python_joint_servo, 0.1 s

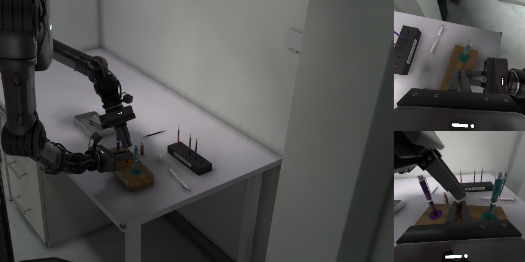R joints -3 6 -74 57 45 17 -154, 349 96 75, 84 50 -21, 51 -86 0, 10. L joints -13 36 -28 107 -37 -36 21, 349 95 116, 28 -43 -86, -84 -54 -1, 5. Torso joints 899. Base. Camera 204 -1387 998, 22 85 -48, 97 -22 6
right.servo_j([-0.052, 0.100, -1.299, 0.995, 0.793, 0.305, -2.681])
right.gripper.move(0.010)
left.servo_j([-0.228, 0.622, -0.485, 1.873, -0.650, -0.632, 0.361])
left.gripper.move(0.005)
torso.move(0.899)
base.move(0.000, 0.000, 0.000)

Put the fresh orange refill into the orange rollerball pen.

right.servo_j([-0.051, 0.100, -1.299, 0.996, 0.791, 0.303, -2.681])
right.gripper.move(0.000)
left.servo_j([-0.226, 0.620, -0.483, 1.870, -0.656, -0.629, 0.365])
left.gripper.move(0.022)
